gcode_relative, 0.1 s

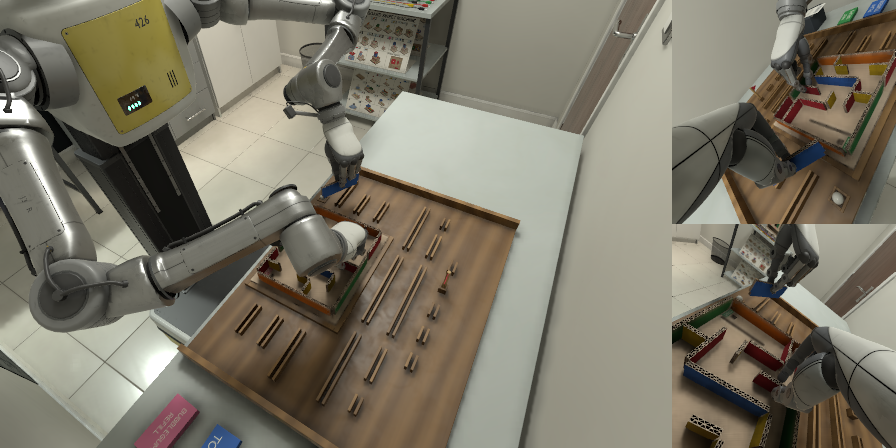R 638 -41 61, 0 7 -100, 2 100 7, 1, tips 17 39 134, 18 65 135, 7 49 68, -11 46 60. L 531 136 104, -3 1 -100, -88 47 3, 0, tips 17 -41 134, 18 -57 136, 7 -48 68, -11 -46 60. Base. Camera 865 -427 698, -35 55 -76, 86 50 -3

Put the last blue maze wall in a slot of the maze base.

T1 G91 G1 X7.5 Y2.1 Z15.5 A0.0 B0.0 C-3.1 S4.6
T1 M100 (thumb) -0.6 -1.1 0.0
T1 M100 (index) -0.9 0.0 -0.1
T1 M100 (middle) 0.0 -0.5 2.7
T1 M100 (ring) 0.0 -0.6 3.2
T2 G91 G1 X2.5 Y-13.4 Z-0.1 A-0.2 B0.4 C-8.3 S0.3
